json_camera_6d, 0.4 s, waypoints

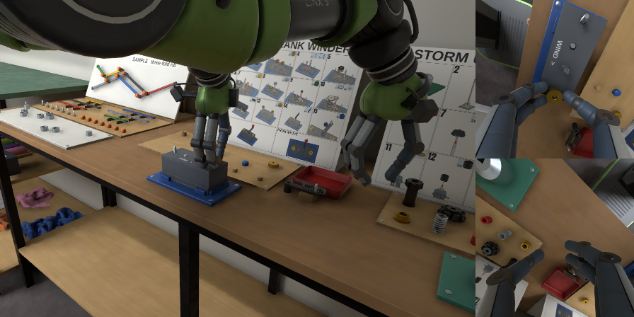R 213 21 496, -5 93 37, -99 2 -16, 31, tips 0 -25 145, 12 23 146, -12 23 146. L -45 -3 614, -5 93 36, 36 -32 87, 22, tips 0 21 145, 12 -19 146, -12 -18 146. Base. Camera 302, 5 -93 -37
{"right": {"position": [0.213, 0.021, 0.496], "rotation": [0.154, 0.377, -0.913, -0.987, 0.016, -0.160], "gripper": 0.031, "thumb": [0.000, -0.025, 0.145], "index": [0.012, 0.023, 0.146], "middle": [-0.012, 0.023, 0.146]}, "left": {"position": [-0.045, -0.003, 0.614], "rotation": [-0.931, -0.171, 0.323, 0.362, -0.322, 0.875], "gripper": 0.022, "thumb": [0.000, 0.021, 0.145], "index": [0.012, -0.019, 0.146], "middle": [-0.012, -0.018, 0.146]}, "base": [0.000, 0.000, 0.000]}

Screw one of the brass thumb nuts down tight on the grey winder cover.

{"right": {"position": [0.214, 0.021, 0.496], "rotation": [0.154, 0.377, -0.913, -0.987, 0.015, -0.160], "gripper": 0.031, "thumb": [0.000, -0.025, 0.145], "index": [0.012, 0.023, 0.146], "middle": [-0.012, 0.023, 0.146]}, "left": {"position": [-0.044, -0.003, 0.615], "rotation": [-0.830, 0.168, -0.532, -0.556, -0.335, 0.761], "gripper": 0.023, "thumb": [0.000, 0.021, 0.145], "index": [0.012, -0.020, 0.146], "middle": [-0.012, -0.020, 0.146]}, "base": [0.000, 0.000, 0.000]}
